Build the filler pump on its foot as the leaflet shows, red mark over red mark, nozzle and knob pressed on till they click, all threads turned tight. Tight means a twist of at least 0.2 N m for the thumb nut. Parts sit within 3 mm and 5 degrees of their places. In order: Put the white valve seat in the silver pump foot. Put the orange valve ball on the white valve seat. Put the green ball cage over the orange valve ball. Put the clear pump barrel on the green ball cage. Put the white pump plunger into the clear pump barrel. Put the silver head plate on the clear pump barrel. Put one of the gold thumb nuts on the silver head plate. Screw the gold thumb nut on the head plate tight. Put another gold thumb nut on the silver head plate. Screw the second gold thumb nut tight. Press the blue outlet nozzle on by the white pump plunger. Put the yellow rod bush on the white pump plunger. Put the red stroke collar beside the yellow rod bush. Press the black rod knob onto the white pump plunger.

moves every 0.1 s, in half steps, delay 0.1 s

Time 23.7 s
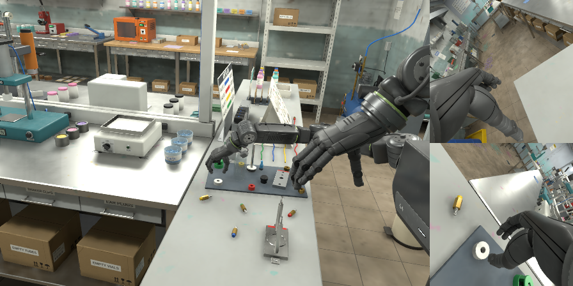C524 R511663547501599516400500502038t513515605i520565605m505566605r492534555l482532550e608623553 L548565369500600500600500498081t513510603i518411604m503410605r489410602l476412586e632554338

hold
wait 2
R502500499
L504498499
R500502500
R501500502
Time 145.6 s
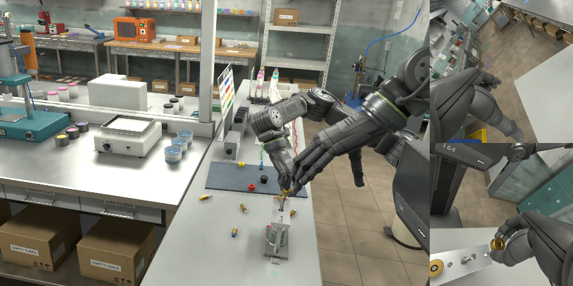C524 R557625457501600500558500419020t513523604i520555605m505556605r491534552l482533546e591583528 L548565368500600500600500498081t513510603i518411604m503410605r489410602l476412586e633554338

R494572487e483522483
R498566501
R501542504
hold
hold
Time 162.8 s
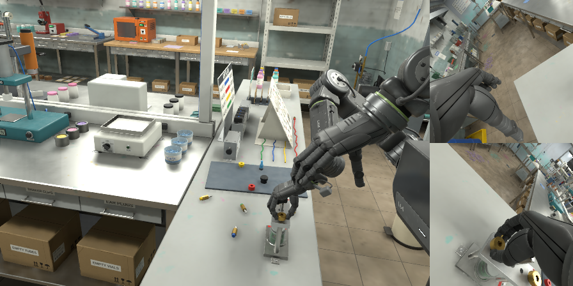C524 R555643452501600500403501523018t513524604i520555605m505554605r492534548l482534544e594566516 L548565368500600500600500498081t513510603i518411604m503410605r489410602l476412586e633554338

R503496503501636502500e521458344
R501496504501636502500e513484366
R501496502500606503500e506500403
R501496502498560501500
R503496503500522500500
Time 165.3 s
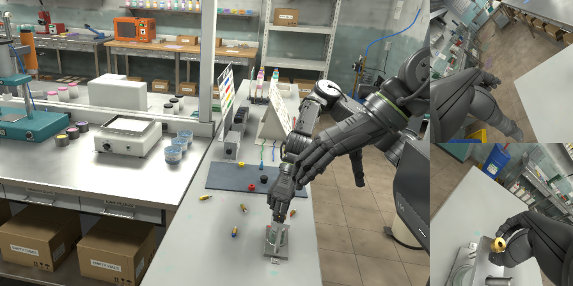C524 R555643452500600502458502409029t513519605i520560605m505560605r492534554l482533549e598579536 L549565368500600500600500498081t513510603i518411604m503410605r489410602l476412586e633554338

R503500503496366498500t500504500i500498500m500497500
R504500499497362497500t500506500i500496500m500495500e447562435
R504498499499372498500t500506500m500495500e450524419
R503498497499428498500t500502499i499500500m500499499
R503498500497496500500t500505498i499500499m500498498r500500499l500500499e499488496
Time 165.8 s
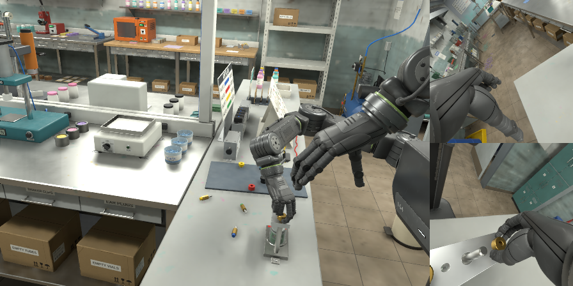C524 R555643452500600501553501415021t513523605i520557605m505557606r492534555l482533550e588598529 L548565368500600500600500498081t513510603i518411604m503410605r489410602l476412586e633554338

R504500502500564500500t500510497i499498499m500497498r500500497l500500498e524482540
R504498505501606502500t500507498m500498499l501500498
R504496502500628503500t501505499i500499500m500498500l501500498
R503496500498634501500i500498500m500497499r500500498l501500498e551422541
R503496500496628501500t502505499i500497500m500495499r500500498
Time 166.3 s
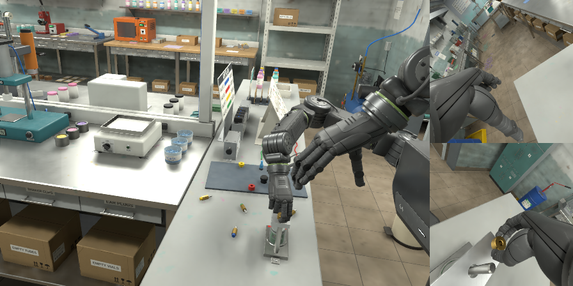C524 R555643452500600502497502400020t512525604i519557605m505557605r492533553l483533548e592592535 L549565369500600500600500498081t513510603i518411604m503410605r489410602l476412586e633554338

R503496500496620501500t502507498i500496499r500500498l500500498
R504498499498616501500t502508498r500500498l500500498e517426473
R504498499498618501500i499496499r499500498
R502498499498624501500t502509498i499494499m500494498r499500498l500500498
R500496500498630504500l500501498
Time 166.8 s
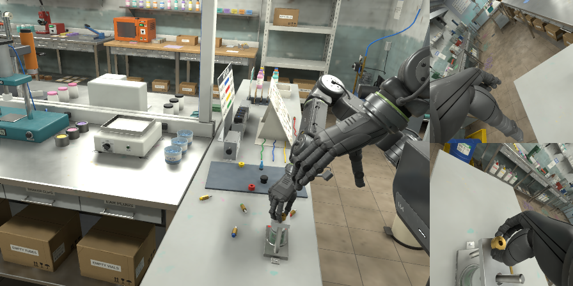C524 R555643452501600501418502442019t513526604i520557605m505556605r492533550l482533545e599574533 L548565368500600500600500498081t513510603i518411604m503410605r489410602l476412586e633554338

R500496500500634503500r500501499e471460397
R502496499500636503500r500501499e481444369
R501498502501636502500t501510497i499495499m500496499r500501499l500501499e495436350
R501498502501636502500e512438339
R501496502501636502500e520452340
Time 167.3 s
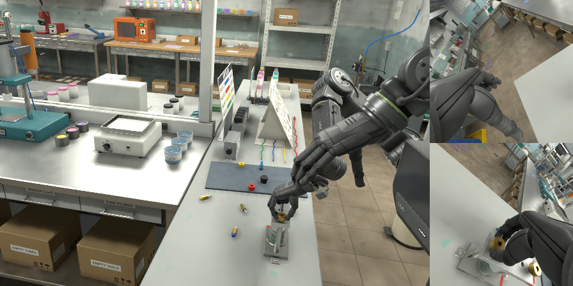C524 R555643452501600500408501539019t513524604i520555605m505555605r492534548l482534543e595564511 L549565368500600500600500498081t513510603i518411604m503410605r489410602l476412586e633554338

R501496502501638502500e514480361
R501496502500616500500t502512497i499497499r500501499e509498393
R501496502500572500500
R503498503500532500500
hold
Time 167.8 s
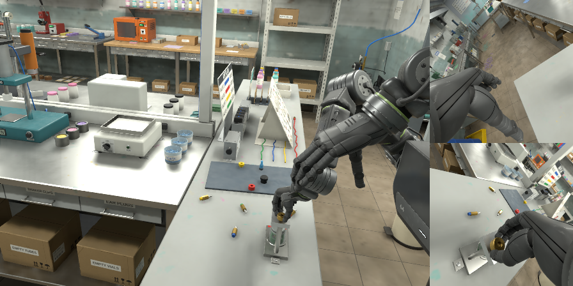C524 R555643452499600500465499594019t512523604i520555605m505554605r492535547l482535543e597558484 L548565368500600500600500498081t513510603i518411604m503410605r489410602l476412586e633554338

R503498503
Rm500498499r500501500
R503498503499492498500t501507498i500499499m500499499
R503500503499478498500t500501500i500499500m500499500r500499500e495500519
R503500503499450498500t500499500i500501500m500501500r500499500
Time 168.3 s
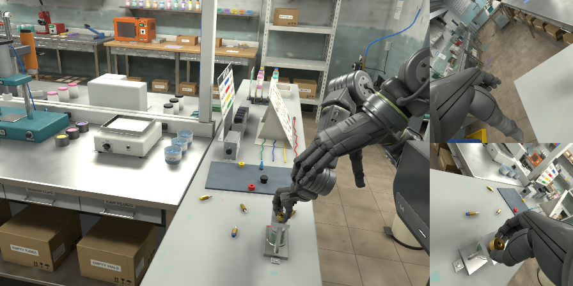C524 R555643452499600501467499594019t513523604i520555605m505554605r492536547l482535543e598558483 L549565368500600500600500498081t513510603i518411604m503410605r489410602l476412586e633554338

R503500503499414498500t500499500i500502500m500502500
R503500503499384498500t499498500i500503500m500503500e508488586
R506500501500368497500i500503500m500503500e495510622
R506498501499362498500t499499499i500501500e490534647
R503498500499362498500m500502500r500500501l500500501
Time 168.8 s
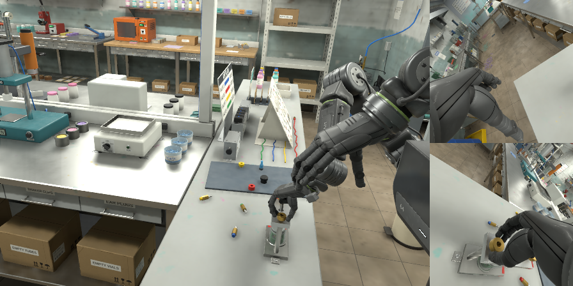C524 R555643452500600501411500546026t513520605i520558605m505557605r492535547l482535543e598556498 L549565368500600500600500498081t513510603i518411604m503410605r489410602l476412586e633554338

R503500500497362500500t500499500i500501501r500498502l500500502
R504500502500362500500m500502500r500499505l500499502
R504500502500366500500r500499504l501498505e512560611
R504498502497372500500i500501500r500501505l500499503
R500498500496380501500e493594580
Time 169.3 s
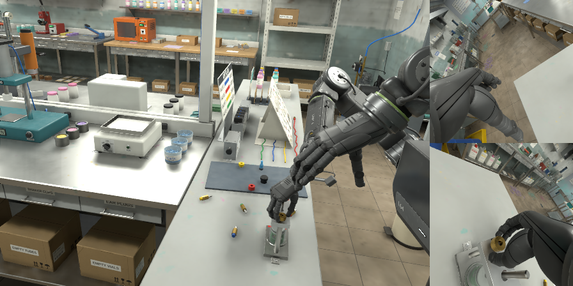C524 R556643452501600502415502447029t513518605i520559606m505560605r492533551l482533546e599566526 L549565368500600500600500498081t513510603i518411604m503410605r489410602l476412586e633554338

R497496500496380501500r500501503l500500501e479624566
R497498503497378500500r500500502l500500501
R500498503496372498500
R501498502496366498500t500503500i500498500m500499501l501500502
R504498499496364498500t500506500i500495500m500496501e448568442
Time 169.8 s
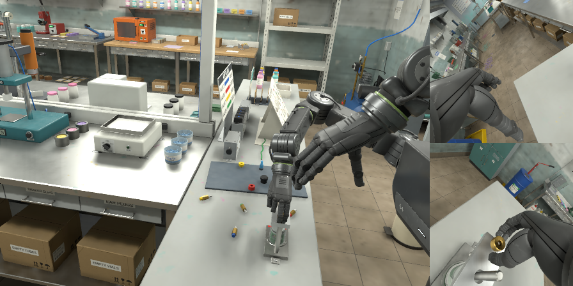C524 R555643452500600502492502400029t513518605i520560605m505560605r492534555l482533548e595589538 L548565369500600500600500498081t513510603i518411604m503410605r489410602l476412586e633554338

R504498499496366498500e448532419
Rt500505500i500499500m500494500l500500501
R503498500499482498500t500503499i500499499m500498499e493492485
R504500502500552500500t500507498i500497499m500497498r500500498l500500499
R503498503501600502500t500512496i499495499m500497498l500500498
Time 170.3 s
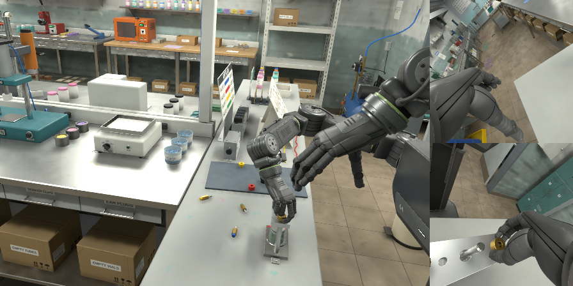C524 R555643452500600500552500414021t513523605i520556605m506556606r492534555l482533550e587597527 L548565368500600500600500498081t513510603i518411604m503410605r489410602l476412586e633554338

R503498503498624501500r500500497
R501498502498634501500t502511497i499495499m499494498l501500498e552426545
R502496499497630503500t502509498i499494499m499493498r500500498l501500498
R502496499497622503500i499493498r500500498
R503498500498616501500r500500498l500500498e521416472
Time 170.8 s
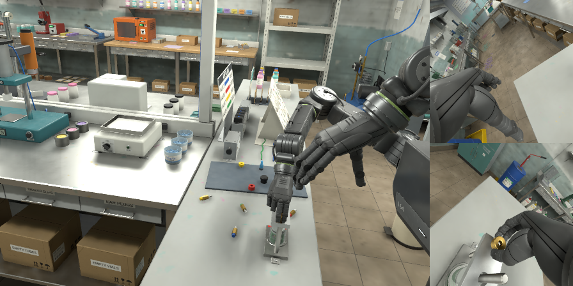C524 R555643452500600502462501407018t513525604i520556605m505556605r492534552l483533547e596584537 L549565368500600500600500498081t513510603i518411604m503410605r489410602l476412586e633554338

R503498500497618500500e502448465
R501498502497624500500t501510497m500495498r500500498l500500498
R501496502497630503500
R501496502500634503500e474460400
R501496502500634503500m501496499r499501498l500501499e481446374
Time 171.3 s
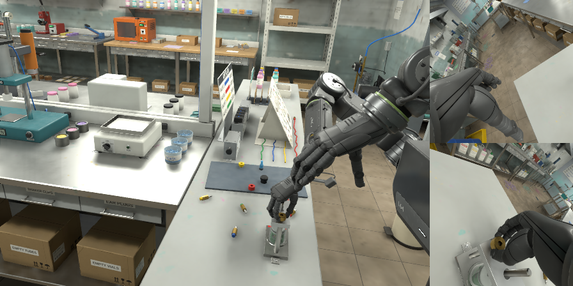C524 R555643452501600500406501465018t513525604i520556605m505555605r492534549l482533545e597571528 L548565368500600500600500498081t513510603i518411604m503410605r489410602l476412586e633554338

R501496502501636502500e496434352
R500498503501636502500e507440343
R503498503501636502500e515454344
R501496504501636502500t501512497r500501499l500501499e512480365
R503496503501622502500e511496386
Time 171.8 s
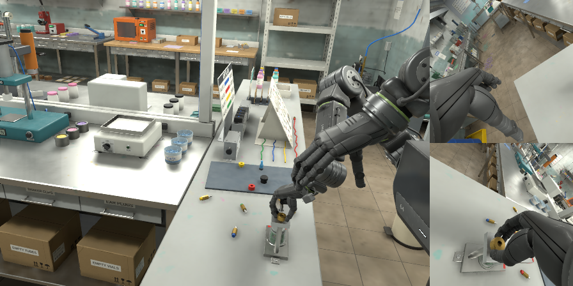C524 R555643452501600500429501570019t513524604i520555605m506555605r491534548l482534544e596559498 L549565368500600500600500498081t513510603i518411604m503410605r489410602l476412586e633554338

R503496503501580502500
hold
hold
hold
hold
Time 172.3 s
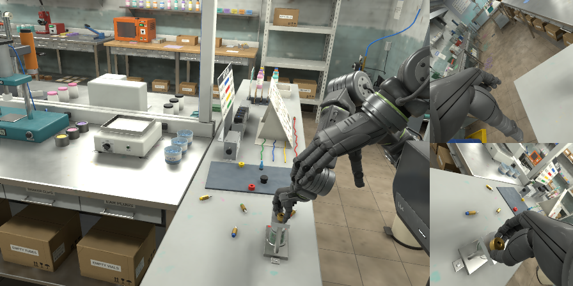C524 R555643452500600501468499595019t512523605i520554605m506554605r492535547l482535543e597559483 L548565368500600500600500498081t513510603i518411604m503410605r489410602l476412586e633554338

R503500503499484498500t501508498i499497499m500499499r500501500
R503500503499462498500t500502500i500499500m500499500r500501500e495498529
R501498504497426500500t500499500i500501500m500501500r500499500
R501498504498392501500t499498500i500501500m500502500r500499500
R503500503500372500500t499498500i500502500m500503500e503496606
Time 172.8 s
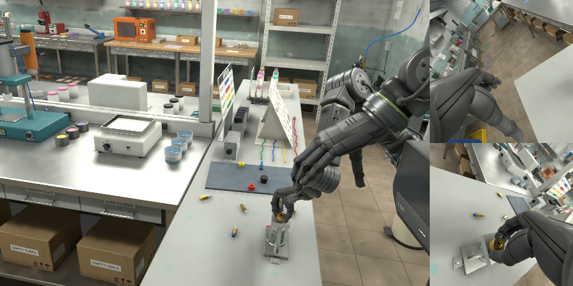C524 R555643452500600500443500582022t513521605i520555605m506555605r492535547l482535543e597558487 L549565368500600500600500498081t513510603i518411604m503410605r489410602l476412586e633554338

R506500501500362500500t499499499i500503500m500503500e491526638
R503500500499360498500t500498499m500503500
R503500500497360500500r500500502l500500501
R504500502498360501500t500499500i500501500m500502500r500499505l501498502
R506498501498362501500i500501500l500498504e514558620
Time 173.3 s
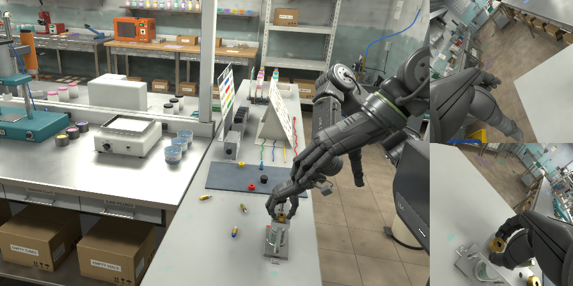C524 R555643452501600501400501494028t513519604i520558605m506559605r492535548l482535543e598561514 L548565369500600500600500498081t513510603i518411604m503410605r489410602l476412586e633554338

R504498502498368501500l500499502
R501498502497376500500i500501500r500500502l500499503e498578581
R498496501496382501500r500500502e484612572
R498498501496382501500l501499502
R500498503496378501500r500500502
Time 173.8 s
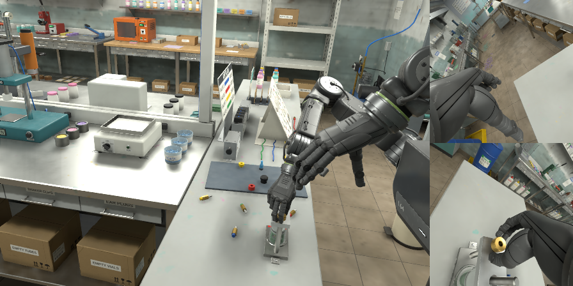C524 R555643452501600502440502420029t513519604i520559605m506560605r492534553l482533547e598576535 L549565368500600500600500498081t513510603i518411604m503410605r489410602l476412586e633554338

R501498502496372501500r500500502l500500501
R503498500496366498500t500504500i500497500m500496500l500501502
R503500500497362500500t500505500i500496500m500495500e446558430
R503500497497386500500e457520427
R503498497497448500500t500504500i500496500m500501500
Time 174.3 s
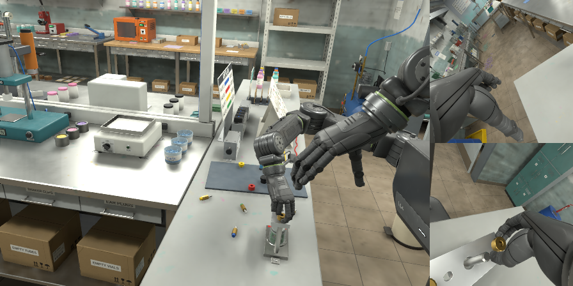C524 R555643452500600501533501406025t513521604i520558605m506558605r492534555l482533550e589597532 L549565369500600500600500498081t513510603i518411604m503410605r489410602l476412586e633554338

R503498500500518500500t500501499i500501500m500499499
R504498505501578502500t500506499i500499500m499497499r500500499l500500499
R504498505501614502500t500510497i499497499m499494498r500500497l500500498e545460562
R503498503498630501500t501511498
R503498500497632503500i499495498m500494498l501500498e551410531
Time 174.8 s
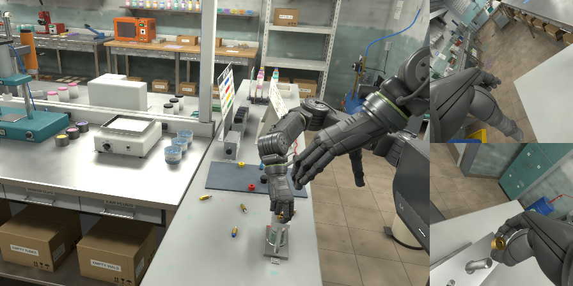C524 R555643452500600502512502401019t512525604i520556605m505557605r492534554l482533549e591594534 L549565369500600500600500498081t513510603i518411604m503410605r489410602l476412586e633554338

R503496500496626501500t502508498i499495499r500500498l501500498
R503496500496618501500r500500498e533392474
R503498500497618500500r500500498l500500498e512432467
R503498500498624501500t500508498r500500498l500500498
R501496502500630503500
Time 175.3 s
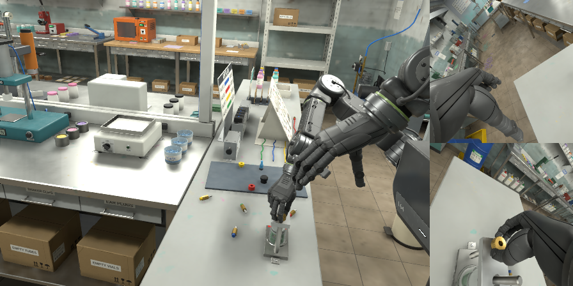C524 R555643452501600501426502432019t513525604i520556605m505556605r492534551l482533546e599574534 L549565368500600500600500498081t513510603i518411604m503410605r489410602l476412586e633554338

R500496500500634503500r500500498l500500498e473466412
R500496500500636503500e475456386
R501498502500636503500e490438359
R503498503500636503500t500509497r500501499l500501499e502438347
R501498504501636502500e513446343
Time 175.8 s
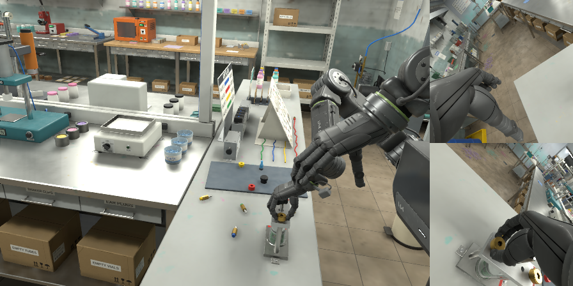C524 R555643452501600500402501517019t513524604i520556605m505555605r492534549l482533544e595565514 L549565368500600500600500498081t513510603i518411604m503410605r489410602l476412586e633554338

R501496504501636502500e511472358
R501496504501632502500m500497499r499501499l500501499e509492374
R503496503501598502500e508502411
R501498502498552501500t502512497i500498499m500499500
R501498502498518501500r500501499
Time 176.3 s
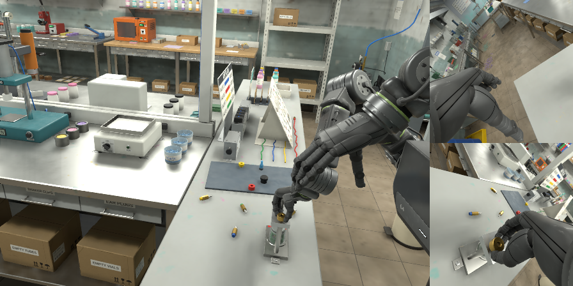C524 R555643452500600501464500593019t511523604i519555605m505554604r491535547l482535543e597558485 L549565368500600500600500498081t513510603i518411604m503410605r489410602l476412586e633554338

hold
Rt504511497m500498499
Rt503509498
R500498503499486498500t501504499i500499500m500499500
R501500504499468498500t500499500i500501500m500501500e493502526
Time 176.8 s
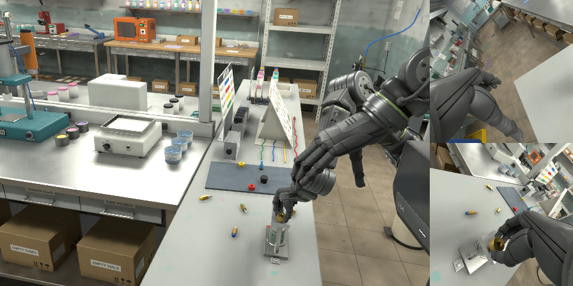C524 R555643452499600500468499595019t511523604i520555605m505554604r492536547l482535542e598558483 L549565368500600500600500498081t513510603i518411604m503410605r489410602l476412586e633554338

R501500504499432498500t500499500
R501500504500400500500t500498500i500502500m500502500
R501498502500376500500t500498500i500503500m500503500
R506500501500366500500i500501500e493520632
R506498501499362498500
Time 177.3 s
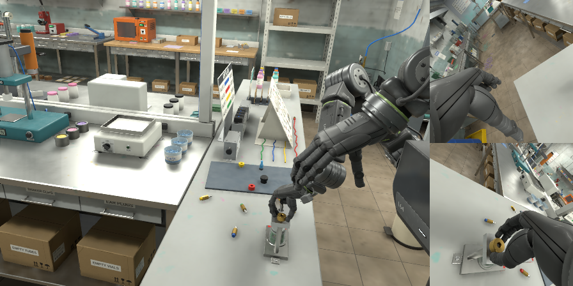C524 R555643452500600501418500557025t511520604i520558605m505557605r492536547l482535542e598556494 L549565368500600500600500498081t513510603i518411604m503410605r489410602l476412586e633554338

R504500502497362500500t500499500i500501500m500502500r500499502l500499502
R501498502497362500500t501499500r500498505l500498505
R504500502498362501500r500500504l500499503e512558624
R504498502498368501500r500499503l501498503e509562603
R501498502498376501500t501500500r500500502l501499503e501572584
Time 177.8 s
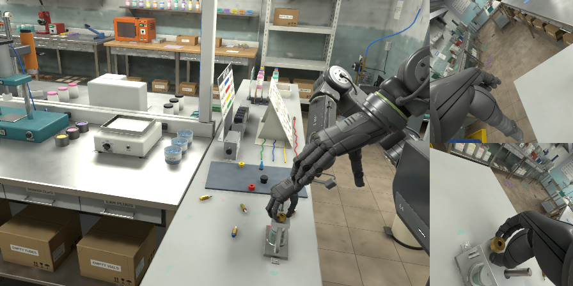C524 R555643452501600501409502458028t512519604i520559605m505559605r492535551l482533546e599564523 L549565368500600500600500498081t513510603i518411604m503410605r489410602l476412586e633554338

R500498500496382501500i500501500e488604574
R500498500496384501500r500500502e473642563
R500498503496380501500t500503500i500498500m500498500r500500503l500501502
R499500506497374500500t500505500i500497500m500496500
R501498502496382498500l500500501
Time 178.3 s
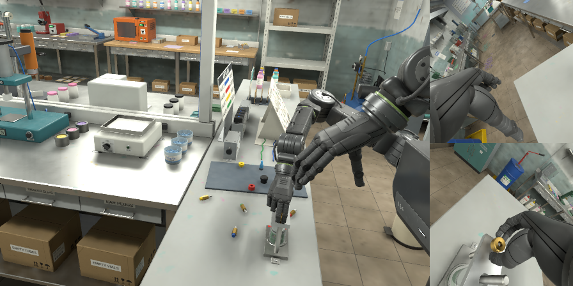C524 R555643452500600502477502403026t512520604i520559605m505559605r492534554l482533549e596587538 L548565369500600500600500498081t513510603i518411604m503410605r489410602l476412586e633554338

R504498499496436498500t500504500i500501500m500501500
R504498499497502500500t501501500i500499500m500499500
R504500502500568503500t501506498i499498499m500498499r500500499l500500498e526462526
R503498503501608502500t501510497i499495499m500495499r500500497l501500498
R503498500498622501500
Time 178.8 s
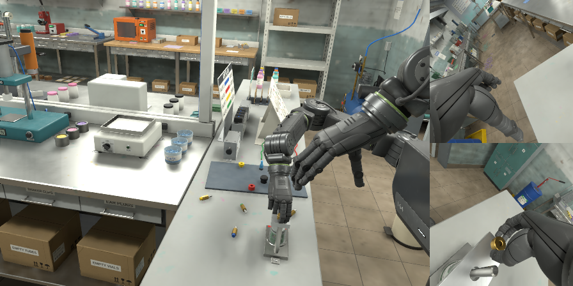C524 R555643452500600501492501400021t512524604i520557605m505557605r492534555l482533549e593595537 L548565368500600500600500498081t513510603i518411604m503410605r489410602l476412586e633554338

R503496500498624501500i500495499m500494498l501501498
R504496499498626501500i500494499r500500498l501500498e509420467
R503496500498630501500r500500498
R502496499498634504500t502508498r500500498l500500498e478450425
R502496499498636504500i499495499r500500498l500500498e472454405
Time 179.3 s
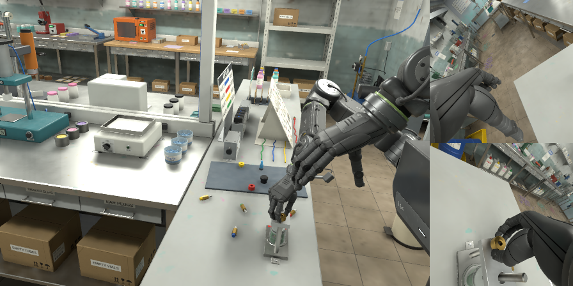C524 R555644452502600501413502450019t512525604i520557605m505557605r492534551l483533546e597578534 L548565368500600500600500498081t513510603i518411604m503410605r489410602l476412586e633554338

R502496499500636503500e480430373
R500496500501634502500t502509498r500500498l500500498e499410342
R501496502504636502500e509416333
R501496502504636502500e521434332
R501496502504636502500t503511497m500497499r500501499l500501499e518466350
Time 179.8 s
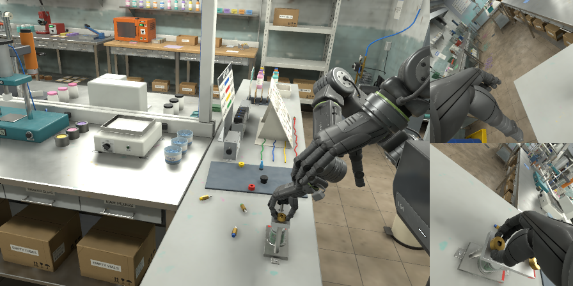C524 R555643452501600499413501549019t512524604i520556605m505555604r492534549l482533544e594563507 L549565368500600500600500498081t513510603i518411604m503410605r489410602l476412586e633554338

R500496503501630502500e514488371
R501496502501594502500
R501496502500550500500t503511497i499497499m500498500r499501499l500501500
hold
R501498504500504500500
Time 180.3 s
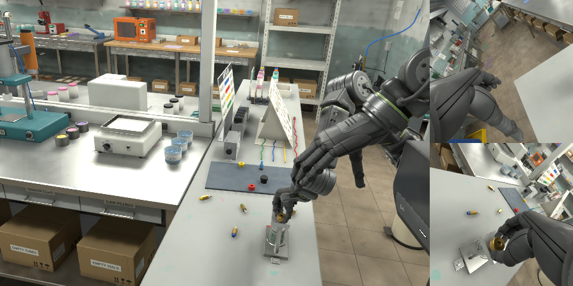C524 R555643452500600500467500594019t512523604i520555605m505555604r492535548l482534543e597559484 L548565368500600500600500498081t513510603i518411604m503410605r489410602l476412586e633554338

Rt504512497r500501499
hold
R500498503500498500500t503510498i500498500
R500498503499486498500t501504499i500499500m500499500
R501500504499468498500t500499500i500501500m500501500r500499500e498498522
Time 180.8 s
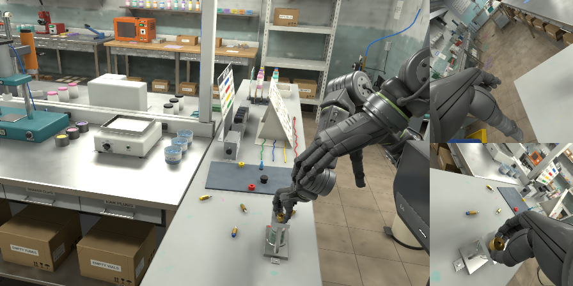C524 R555643452499600500467500594020t512523604i520555605m505554605r491536547l482535543e597559484 L549565368500600500600500498081t513510603i518411604m503410605r489410602l476412586e633554338

R501500504500432497500t500499500
R503500503502400499500t500499500i500502500m500502500
R504498502500378500500t500499500i500503500m500503500e507490592
R506498501500370500500i500501500e492522630
R504498502500368500500
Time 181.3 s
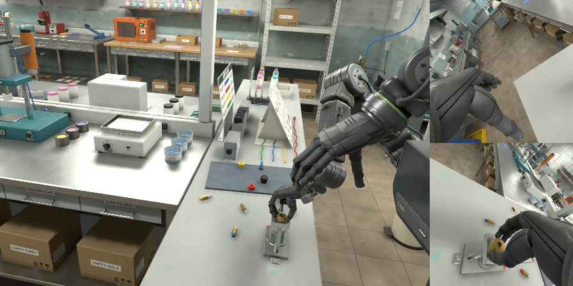C524 R555643452500600500418500557025t512520605i520558605m505557605r492535547l482535543e598556494 L549565368500600500600500498081t513510603i518411604m503410605r489410602l476412586e633554338

R503500503500368500500t500499500m500502500r500500501l500500501
R503500503500368500500i500501500r500499503l500499503
R506500501499368498500t501504500i500500501m500499501r500499508l501498507
R506498501499372498500t501506500i500497501m500496501e510564605
R501498502497378500500
